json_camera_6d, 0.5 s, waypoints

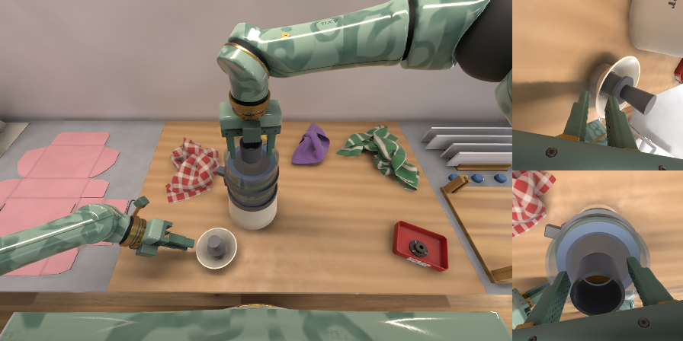R -11 -42 499, 0 58 82, 100 -7 5, 70. L -183 193 587, 70 41 59, 72 -41 -57, 20. Base. Head 0 54. Camera 659, 0 -58 -81
{"right": {"position": [-0.011, -0.042, 0.499], "rotation": [-0.087, -0.814, 0.574, 0.996, -0.071, 0.050], "gripper": 0.070}, "left": {"position": [-0.183, 0.193, 0.587], "rotation": [-0.008, -0.818, 0.575, 0.718, -0.406, -0.566], "gripper": 0.020}, "base": [0.000, 0.000, 0.000], "head": [-0.002, 0.950]}

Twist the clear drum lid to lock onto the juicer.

{"right": {"position": [-0.011, -0.041, 0.500], "rotation": [-0.086, -0.814, 0.574, 0.996, -0.070, 0.050], "gripper": 0.030}, "left": {"position": [-0.183, 0.194, 0.587], "rotation": [-0.009, -0.818, 0.576, 0.718, -0.406, -0.566], "gripper": 0.020}, "base": [0.000, 0.000, 0.000], "head": [-0.001, 0.950]}
